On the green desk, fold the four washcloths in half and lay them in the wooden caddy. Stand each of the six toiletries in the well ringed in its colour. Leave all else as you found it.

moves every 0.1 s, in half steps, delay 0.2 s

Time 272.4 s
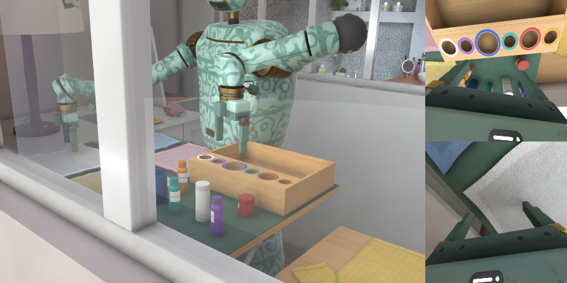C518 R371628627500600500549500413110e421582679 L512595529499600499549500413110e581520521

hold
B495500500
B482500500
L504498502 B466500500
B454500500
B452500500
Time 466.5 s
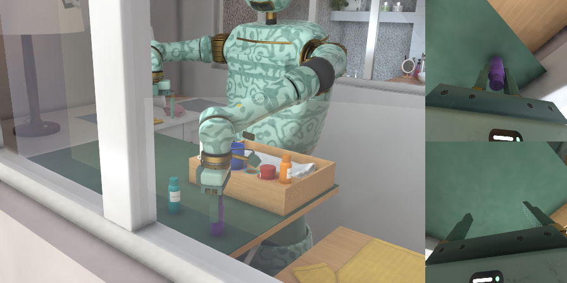C518 R449599618500600500600500509110e433551688 L502622478500600500479500402029e562545513

L501478502500500500497
L501470502500500500497
L500466503500500500497
L498464504500500500497
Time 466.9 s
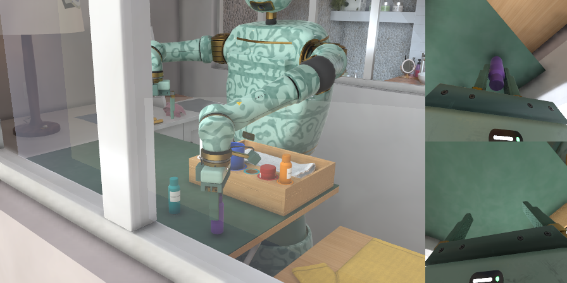C518 R449599618500600500600500509110e433551688 L502620478500600500479500402029e562543512

L499466511500500500497e507474499
L497464518500500500497e508468501
L497466531500500500497
L496464545500500500497
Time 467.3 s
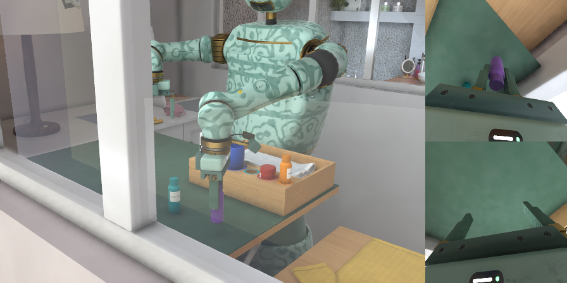C518 R449599618500600500600500509110e433551688 L502613479500600500479500402029e564539512

L494464558500500500497
L490464569
L490466574
L491470576
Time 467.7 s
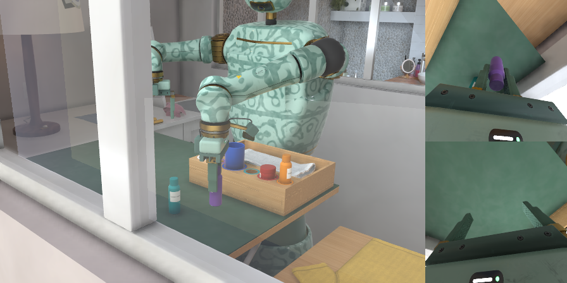C518 R449599618500600500600500509110e433551688 L501606488500600500479500402029e567532512

L491472576
L491476579502500499497e491468511
L489478583502500499497e488466513
L490478590500500500497
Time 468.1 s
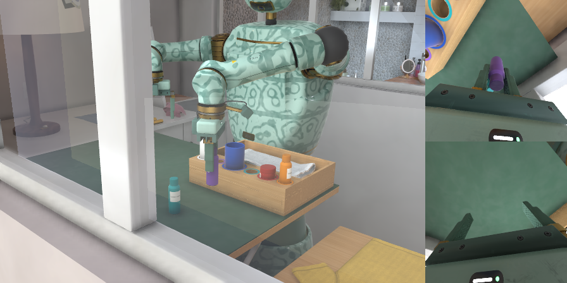C518 R449599618500600500600500509110e433551688 L499599504500600499479499402029e568526513

L493482587501500502497
L497486584
L502492577502500499500
L507496573502500499497
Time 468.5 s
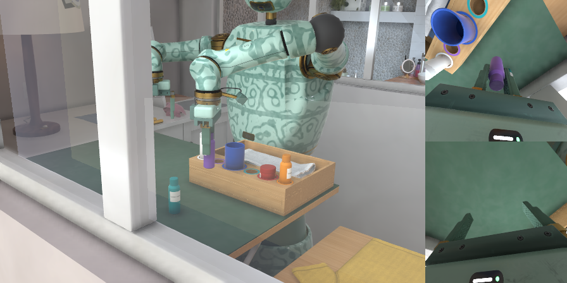C518 R449599618500600500600500509110e433551688 L497595522500600499479499402029e566519515

L512498566502500499497
L515498561500500500497
L517498554500500500497
L519498547
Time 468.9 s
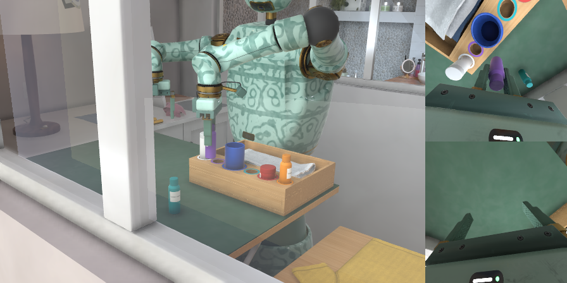C518 R449599618500600500600500509110e433551688 L498594537500600500479500402029e563516518

L517500538503500500497
L516504528502500499497
L514508520500500500497
L510512515500500500497
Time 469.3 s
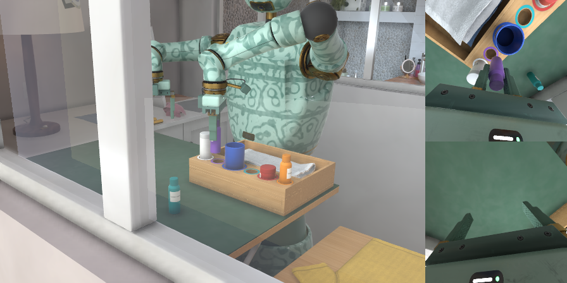C518 R449599618500600500600500509110e433551688 L501594547500600500479500402029e562513519

L508516512e497500500
L504520505500502500497e493504501
L501522502500500500497
L503520500500500500497
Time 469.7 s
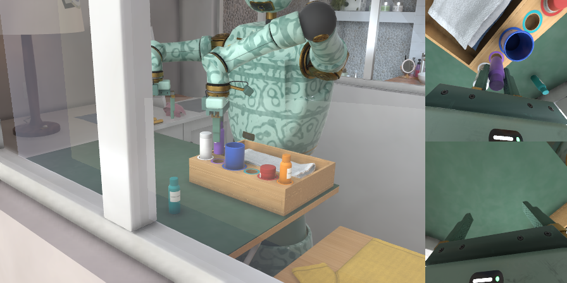C518 R449599618500600500600500509110e433551688 L504597551500600500480500402029e562513519

L501512502500500500497
L501506502500500500497
L500500500500500500497
L500498500500500500497
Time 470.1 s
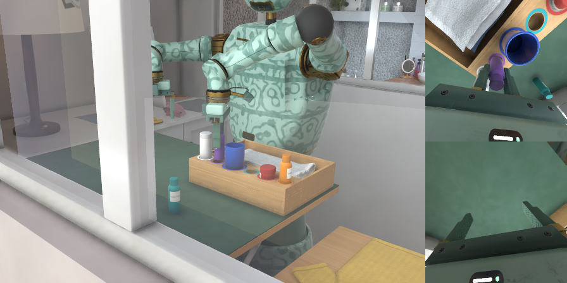C518 R449599618500600500600500509110e433551688 L504601551500600500479500402029e560515519

L500498500500500500497
L500500500500500500497
L500500500500500500497
L500500500500500500497
L500500500498500501497
L500502500498500501497
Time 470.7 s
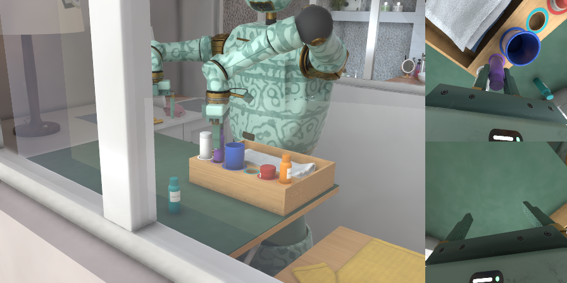C518 R449599618500600500600500509110e433551688 L504602551500600500479500402029e560515519

L500506500
L500508500
L500506500500500500497
L501504502500500500497
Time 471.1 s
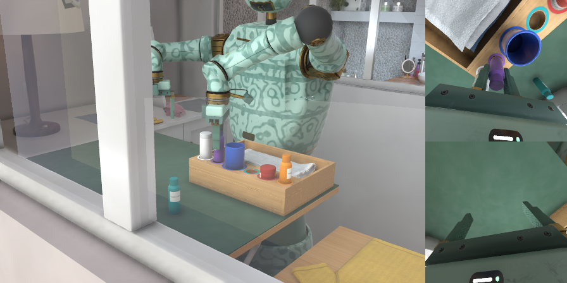C518 R449599618500600500600500509110e433551688 L503603551500600499479499402029e560516519

L501502502500500500497
L501500502500500500497
L502498499501500502497
L502498499501500502497
